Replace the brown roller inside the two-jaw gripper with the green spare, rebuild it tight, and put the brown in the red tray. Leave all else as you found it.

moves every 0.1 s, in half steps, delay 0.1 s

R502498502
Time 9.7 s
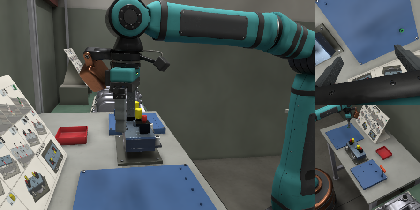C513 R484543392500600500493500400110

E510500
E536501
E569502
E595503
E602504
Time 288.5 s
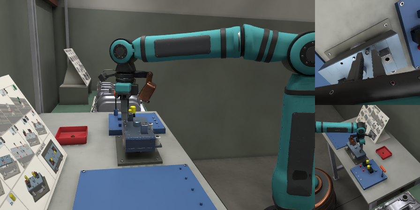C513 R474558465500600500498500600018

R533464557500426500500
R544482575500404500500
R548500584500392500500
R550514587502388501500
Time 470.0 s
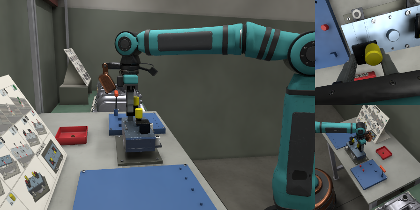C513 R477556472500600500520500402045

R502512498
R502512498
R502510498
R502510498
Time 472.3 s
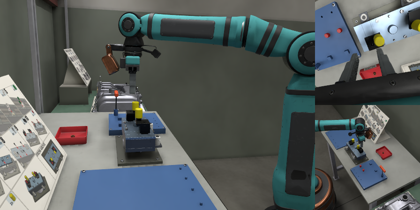C513 R480540480500600500501500400030

R527532568500546500500
R526560569502546500500
R527582567502544500500
R526600568502544500500
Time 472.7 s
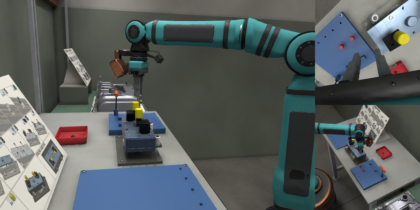C513 R485551494500600500470500405030

R526606563500542500500
R522594550500532500500
R513576531502520499500
R509544513503510501500
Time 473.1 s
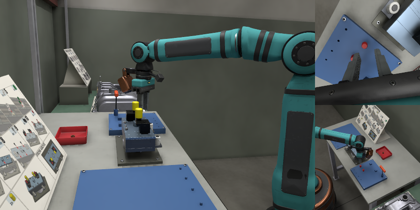C513 R488566502500600499454499411030

hold
hold
hold
hold
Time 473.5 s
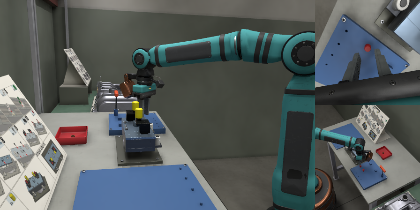C513 R488569503500600500452500412030

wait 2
R502514499
R500530500
R500546500
R502550499
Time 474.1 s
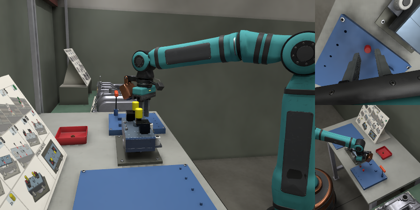C513 R488574503500600500452500412030

R503542496
R503530496
R501514497
R502504499
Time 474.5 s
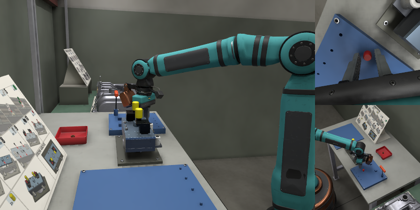C513 R488580503500600500452500412030

hold
R502498499500500500470
hold
hold
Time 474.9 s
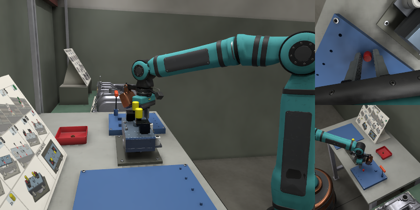C513 R488580503500600500452500412016

hold
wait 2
R504478498
R503458496
R498432488
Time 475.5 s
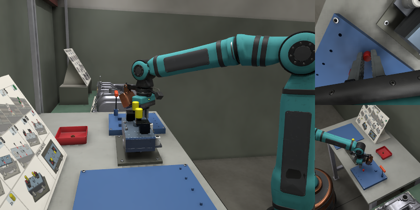C513 R488579503500600500452500412015

R492420473
R484408454
R479400436
R475394425
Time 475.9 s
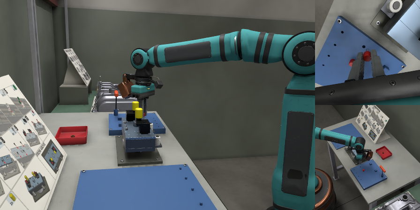C513 R486565498500600500452500412015

R472394420
R472394420
R473400421
R478416430
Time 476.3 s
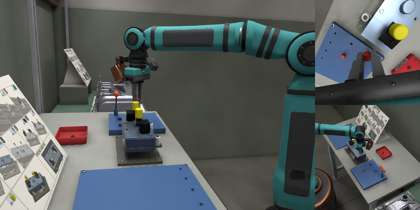C513 R481546484500600501452500412015

R482442442
R488486461
R493526474
R498554488
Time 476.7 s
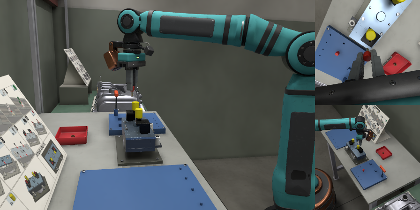C513 R477539474500600500452500412015

R499558494
R502540499
R502518499
hold
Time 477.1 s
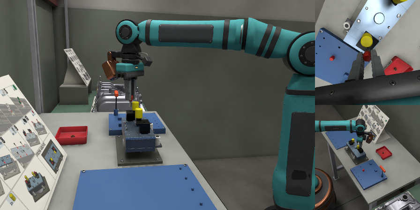C513 R477548474500600500452500412015

hold
R502498499
hold
R502502499
R502506499
R502508499
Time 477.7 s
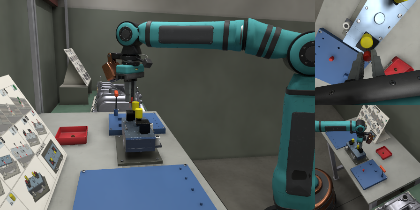C513 R477548474500600500452500412015

R502510499
R502510499
R502510499
R502508499
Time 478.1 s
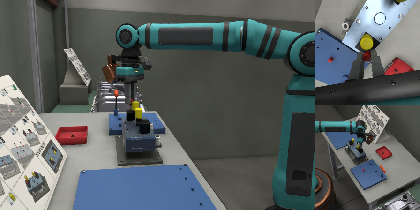C513 R477550474500600500452500412015

R502508499
R502508499
R502510499
R502510499
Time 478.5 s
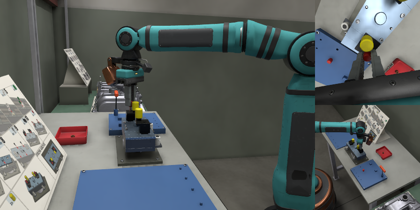C513 R477552474500600500452500412015

R502510499
R502508499
hold
hold
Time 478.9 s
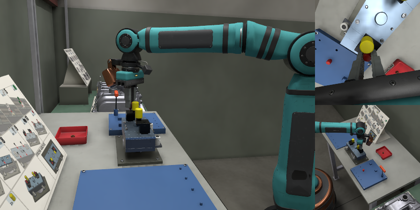C513 R477553474500600500452500412015

hold
R502508499
R502514499
R502518499
R502518499
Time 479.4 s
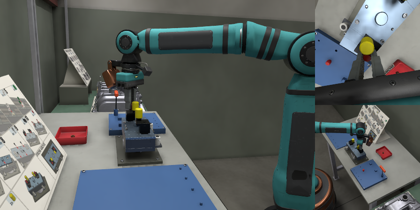C513 R477555474499600500452500412015

R502518499
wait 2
R502508499
R502502499
R502496499
R504494498
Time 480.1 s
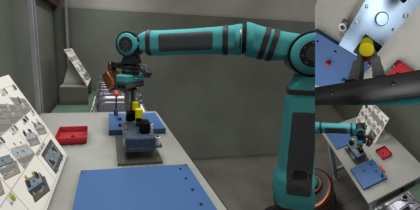C513 R477556474500600500452500412015

hold
hold
hold
hold
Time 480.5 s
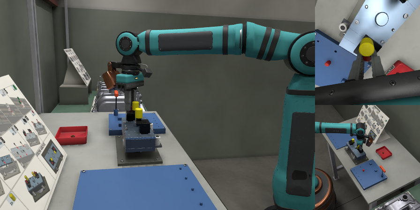C513 R477556473500600500452500412015

R503494501500500500514
hold
R502496499
hold
hold
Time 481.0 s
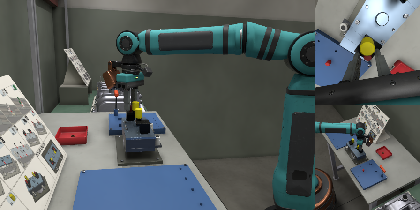C513 R477555474500600500452500412029

hold
R502472499
R503446501
R503428510
